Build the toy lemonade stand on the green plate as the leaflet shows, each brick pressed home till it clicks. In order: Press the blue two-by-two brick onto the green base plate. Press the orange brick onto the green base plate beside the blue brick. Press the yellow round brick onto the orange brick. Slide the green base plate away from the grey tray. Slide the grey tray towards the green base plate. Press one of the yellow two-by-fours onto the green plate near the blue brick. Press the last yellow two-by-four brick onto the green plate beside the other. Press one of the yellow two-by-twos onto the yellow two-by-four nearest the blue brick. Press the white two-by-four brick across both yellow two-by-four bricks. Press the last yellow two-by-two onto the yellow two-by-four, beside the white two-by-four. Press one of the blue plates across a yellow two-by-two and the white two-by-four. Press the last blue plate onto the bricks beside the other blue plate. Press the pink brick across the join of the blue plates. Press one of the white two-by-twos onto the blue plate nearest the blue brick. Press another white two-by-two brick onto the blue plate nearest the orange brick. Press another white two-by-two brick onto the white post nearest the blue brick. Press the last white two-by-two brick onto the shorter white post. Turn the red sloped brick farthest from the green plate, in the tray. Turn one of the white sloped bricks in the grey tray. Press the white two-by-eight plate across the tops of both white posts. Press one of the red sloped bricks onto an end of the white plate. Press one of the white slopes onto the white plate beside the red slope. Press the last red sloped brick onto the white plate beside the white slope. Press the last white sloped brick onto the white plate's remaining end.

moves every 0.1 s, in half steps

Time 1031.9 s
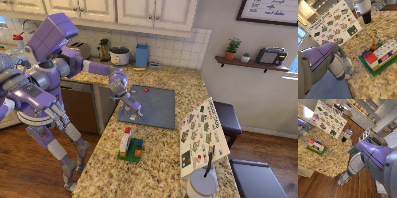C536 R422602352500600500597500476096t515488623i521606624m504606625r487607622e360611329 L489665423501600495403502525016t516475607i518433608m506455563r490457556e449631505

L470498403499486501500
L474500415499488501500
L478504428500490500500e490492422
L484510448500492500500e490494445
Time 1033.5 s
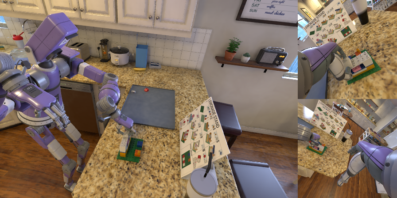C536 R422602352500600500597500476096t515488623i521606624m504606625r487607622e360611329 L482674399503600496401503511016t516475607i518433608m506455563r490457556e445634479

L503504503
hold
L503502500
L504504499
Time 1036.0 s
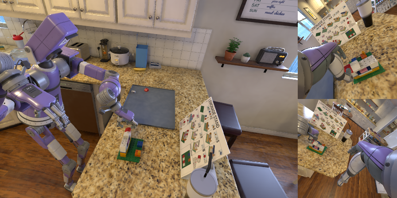C536 R422602352500600500597500476096t515488623i521606624m504606625r487607622e360611329 L483663405503600496400504507025t516481606i517426608m506456573r490459565e447629482

L515480590501486501500m500500502e514492571
L516494600501484501500e509498579
L516504606503482500500e505506583
L515510605503484500500e499510583
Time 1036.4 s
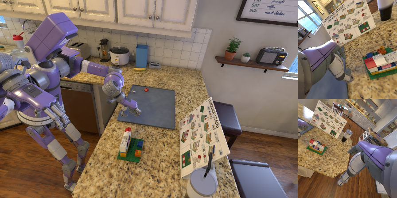C536 R422602352500600500597500476096t515488623i521606624m504606625r487607622e360611329 L486662427504600498400504495025t516481606i516426608m506456574r490459566e449629499

L516516603501484501500e493512583
L516516603501482501500e489510582
L515520605501482501500e485510581
L515518605501484501500e479506581
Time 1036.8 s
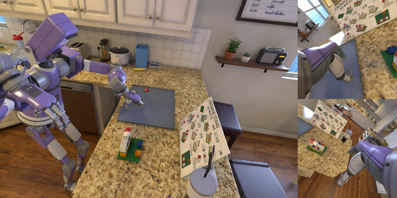C536 R422602352500600500597500476096t515488623i521606624m504606625r487607622e360611329 L490666450504600498402504482025t516481606i516426608m506456574r490459566e447631517

L515518605503484500500e475504579
L516520606503482500500e471504575
L516522603501482501500e469502571
L516518603500484500500e465498569
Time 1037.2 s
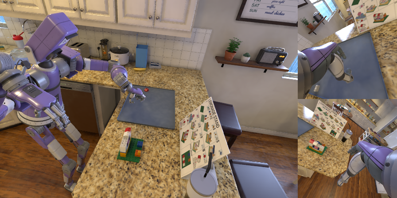C536 R422602352500600500597500476096t515488623i521606624m504606625r487607622e360611329 L493670473504600500405504470025t516481606i516426608m506456574r490459566e441632534

L515520602501484499500e464498565
L516516603501482499500e462494561
L515520602501484501500e462494555
L516518603501484501500e461492551
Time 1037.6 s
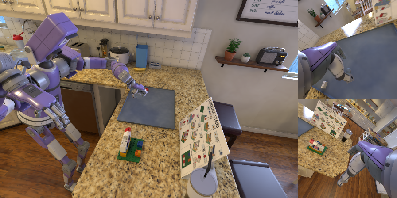C536 R422602352500600500597500476096t515488623i521606624m504606625r487607622e360611329 L497674496504600501409504458025t516481606i516426608m506456574r490459566e432631548

L516518603503484500500e461494545
L515518602501482499500e462490541
L515520602501482499500
L515518605501484499500
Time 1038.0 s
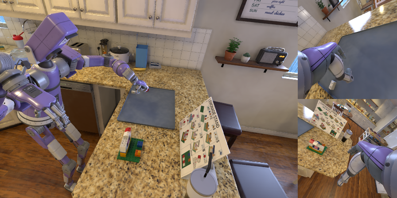C536 R422602352500600500597500476096t515488623i521606624m504606625r487607622e360611329 L500678519504600503416505447025t516481606i516426608m506456574r490459566e424629557

L516518606500484500500
L516518603500484500500
L515518599501484499500
L512516593501484499500
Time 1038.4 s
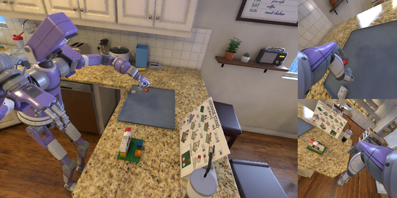C536 R422602352500600500597500476096t515488623i521606624m504606625r487607622e360611329 L503682541504600503423505437025t516481606i516426608m506456574r490459566e418628563

L510514581501486499500
L512514571501488499500
L509516551501492499500
L504516535501494501500
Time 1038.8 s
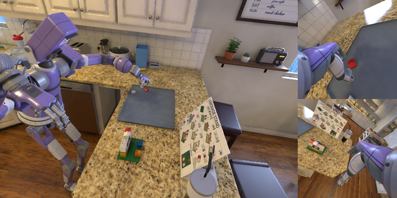C536 R422602352500600500597500476096t515488623i521606624m504606625r487607622e360611329 L505685555504600504428506431025t516481606i516426608m506456574r490459566e416628564

L501508518501496501500
hold
L500500500
hold
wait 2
